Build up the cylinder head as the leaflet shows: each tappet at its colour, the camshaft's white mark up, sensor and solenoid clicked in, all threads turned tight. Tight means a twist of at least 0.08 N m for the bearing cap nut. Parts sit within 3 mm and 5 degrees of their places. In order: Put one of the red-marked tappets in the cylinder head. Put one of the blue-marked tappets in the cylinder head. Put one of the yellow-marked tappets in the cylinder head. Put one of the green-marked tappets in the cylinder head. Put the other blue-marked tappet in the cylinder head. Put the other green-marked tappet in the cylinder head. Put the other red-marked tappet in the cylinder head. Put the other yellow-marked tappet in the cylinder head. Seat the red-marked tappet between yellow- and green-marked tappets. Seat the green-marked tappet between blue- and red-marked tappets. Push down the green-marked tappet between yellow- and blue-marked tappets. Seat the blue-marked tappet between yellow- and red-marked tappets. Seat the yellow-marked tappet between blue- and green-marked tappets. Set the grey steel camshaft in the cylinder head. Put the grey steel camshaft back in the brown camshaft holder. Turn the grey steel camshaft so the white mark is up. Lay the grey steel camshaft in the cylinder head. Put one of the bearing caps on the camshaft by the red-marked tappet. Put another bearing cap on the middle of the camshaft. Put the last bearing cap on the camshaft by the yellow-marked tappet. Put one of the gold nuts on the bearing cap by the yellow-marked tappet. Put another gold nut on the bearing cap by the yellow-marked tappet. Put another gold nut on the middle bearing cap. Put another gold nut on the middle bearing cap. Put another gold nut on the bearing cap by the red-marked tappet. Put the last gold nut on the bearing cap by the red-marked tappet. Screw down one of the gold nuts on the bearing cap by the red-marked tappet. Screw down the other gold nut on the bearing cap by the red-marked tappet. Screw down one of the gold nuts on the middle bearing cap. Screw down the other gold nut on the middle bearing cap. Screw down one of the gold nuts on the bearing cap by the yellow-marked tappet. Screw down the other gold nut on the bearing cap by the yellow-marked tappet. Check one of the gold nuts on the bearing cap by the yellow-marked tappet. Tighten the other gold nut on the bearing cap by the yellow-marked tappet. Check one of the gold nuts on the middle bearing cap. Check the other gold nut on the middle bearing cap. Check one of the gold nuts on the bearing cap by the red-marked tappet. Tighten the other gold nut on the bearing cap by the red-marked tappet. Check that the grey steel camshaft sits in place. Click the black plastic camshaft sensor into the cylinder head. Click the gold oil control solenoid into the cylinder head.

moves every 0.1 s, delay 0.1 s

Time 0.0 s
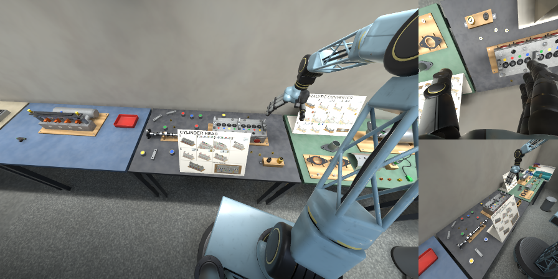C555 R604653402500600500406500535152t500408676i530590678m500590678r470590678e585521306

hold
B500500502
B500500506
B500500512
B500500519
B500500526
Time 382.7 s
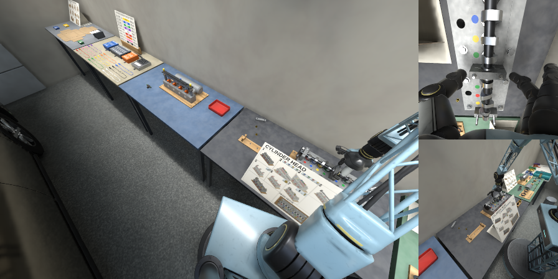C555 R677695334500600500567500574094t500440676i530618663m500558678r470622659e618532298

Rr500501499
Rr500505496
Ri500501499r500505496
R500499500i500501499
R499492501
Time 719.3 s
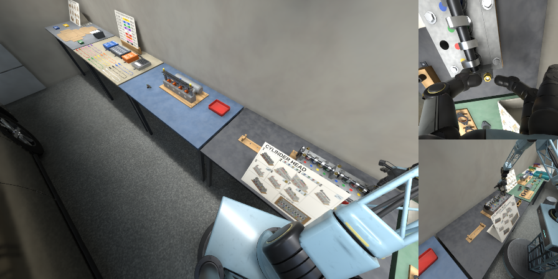C555 R715695310500600500583500556024t500475658i530623659m500522660r470624658e637542289

R492482492500503500500
R487483486500505500500
R484491481500507500500
R482502480500507500500
R485508484500506501500
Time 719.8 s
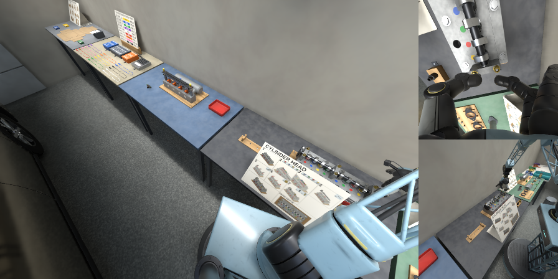C555 R710688305500600500587499550024t500475658i530622659m500522660r470624658e631535285

R490509489500504501500
R495510494
R498510498
R500509500
R500507500
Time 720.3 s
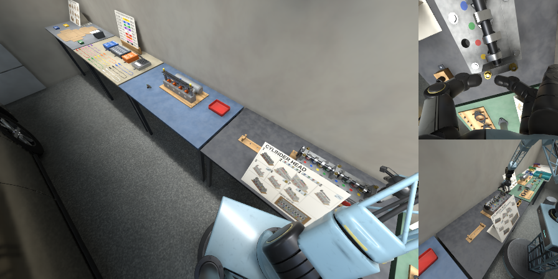C555 R705693300500600500590500544024t500475658i530622659m500522660r470624658e632535284

R500505500
R500503500
hold
hold
R499500500
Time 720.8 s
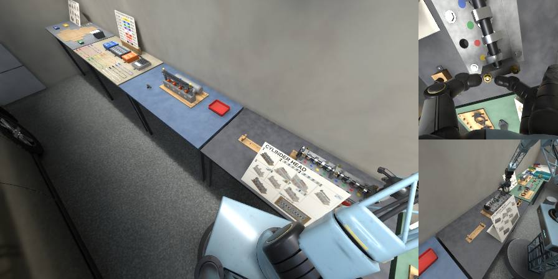C555 R705695300500600500590500544024t500475658i530622659m500522660r470624658e633536284

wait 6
Rt500503500i500502498m500496500r500501499
Rt500505500m500495500
Rm500495500
Rt500504500i500503497m500495500
Rt500503500m500495500
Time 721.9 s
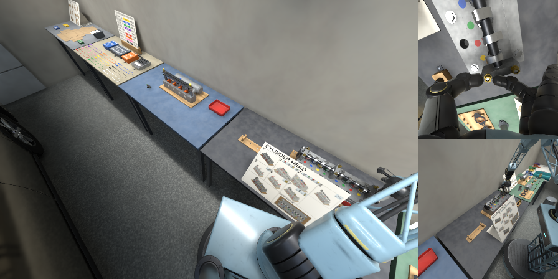C555 R705695300500600500590500544016t500479658i530621660m500518660r470623659e633536284

Rt500503500m500495500
Rt500504500m500499500
R500500500t500502498m500495497
Rt500508494i500500499m500484490r500499501
Rt500514490i500497503m500474482r500495504
R500500499500504500500t500516490i500494505m500473481r500491507
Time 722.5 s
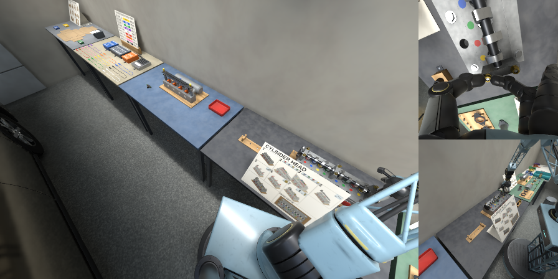C555 R705695300500600500590500544007t500483657i530620661m500513660r470622659e633536284

R500499499500512500500t500517490i500494505m500472481r500492507
R500499499500517500500i500493505r500492506
R500500499500518500500i500494504r500492505
R500500499500518500500i500496503r500495503
R500500500500519500500i500495503
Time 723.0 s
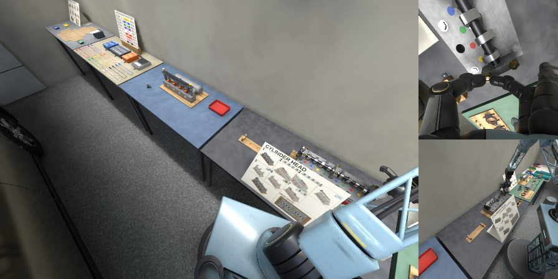C555 R705695300500600501597500524006t500483657i530610669m500513660r470608670e632536287

R500500500499519500500
R500500500500519500500i500498501r500505497
R500500499500518500500i500497501
R500500499500518500500
R500501500500519500500i500496502
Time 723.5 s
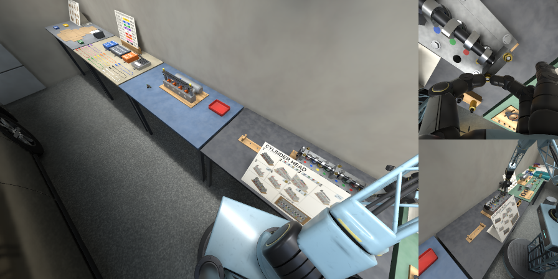C555 R705695300500600500599500490006t500483658i530605672m500513660r470605672e630537292

R499501500500519500500i500494503
R500501500500515500500
hold
Ri500497501m500471479
hold
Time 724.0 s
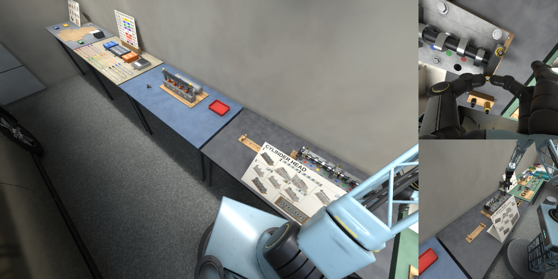C555 R705695299500600501593500463007t500483658i530598675m500513661r470608671e629538295

hold
Rt500509495m500484491
Rt500499500i500501500m500499500
Rm500501500
Rt500499500
Rt500499500m500501500
Rt500498500m500501500
Rt500495500i500502499m500505500r500501499
Rt500491500i500515492m500509499r500508494
Rt500493500i500517490r500511492
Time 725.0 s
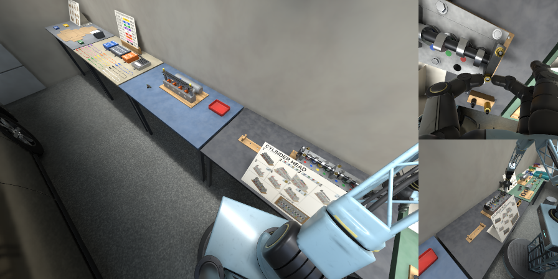C555 R705695299500600500593500463016t500479658i530598675m500518661r470607671e629538295

Rt500498500i500515490m500504499r500511492
Rt500501500i500511491m500501500r500506495
Ri500511491m500499500r500505495
Ri500509493r500507494
Rr500508494
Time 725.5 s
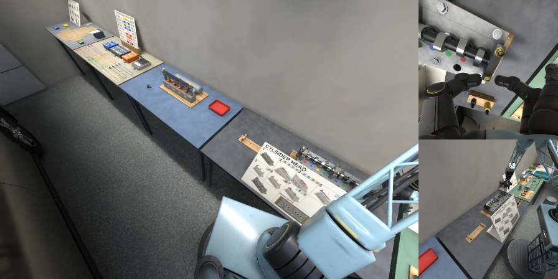C555 R705695299500600500593500463024t500475658i530620660m500523660r470618662e629538295

Ri500502498
hold
Ri500501499r500501499
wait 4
R499500500500494500500
R499500500500488500500
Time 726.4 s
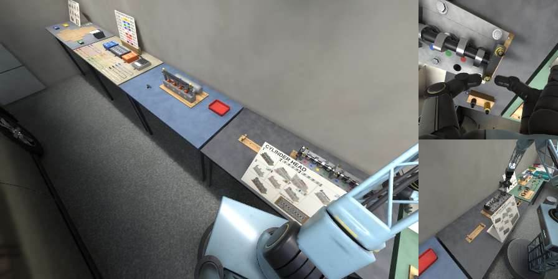C555 R705695299500600500593500463024t500475658i530625656m500522660r470623658e629538295

R500500500500485500500
R500500500500484500500
R500500500500485500500
R499500500500485500500
R500500500500485500500
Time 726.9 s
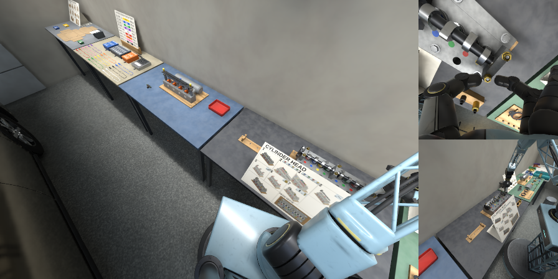C555 R705695300500600500599500489024t500475658i530625656m500522660r470623658e630537292

R500499500500486500500
R500499500500492500500
hold
R500500500500500500500
Rt500502500m500499500
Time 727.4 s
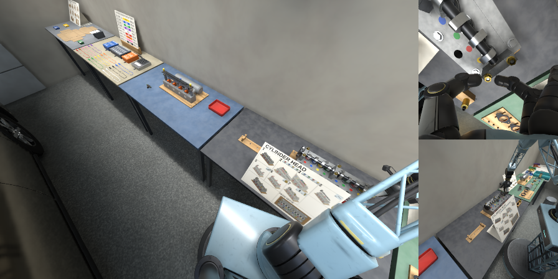C555 R705695300500600500600500508024t500475658i530625656m500522660r470623658e631537289

Rt500505500m500495500
hold
Rt500504500m500495500
Rt500503500m500495500
Rt500503500m500495500
Rt500503500m500495500
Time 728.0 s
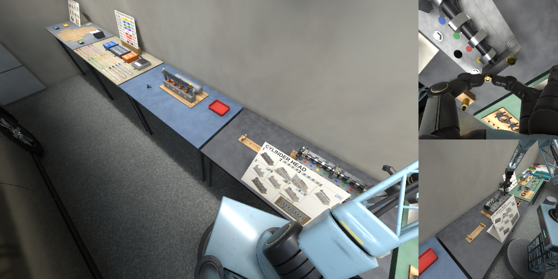C555 R705695300500600500600500508013t500480658i530625656m500516660r470623658e631537289

Rt500504500m500501500
Rt500505496i500497503m500490494r500499500
Rt500511492i500493506m500480487r500496503
R500500500500501500500t500516489i500493506m500472481r500493506
R500500500500507500500i500492506m500474482r500494505
R500500500500513500500t500517490i500492506m500472482r500495504
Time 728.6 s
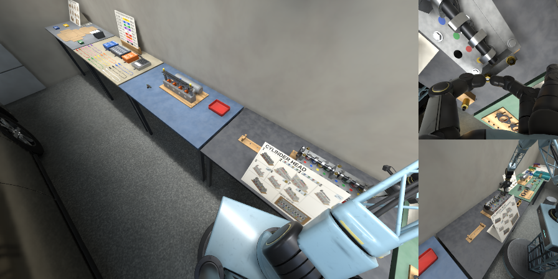C555 R705695300500600500600500508006t500483657i530619661m500513659r470616665e631537289

R499500500500515500500i500492506r500495503
R499501500500516500500i500492505m500472481r500496503
R499501499500517500500i500492505m500472480r500497502
R499501499500517500500i500492505r500495503
R499502500500517500500i500492505r500498501
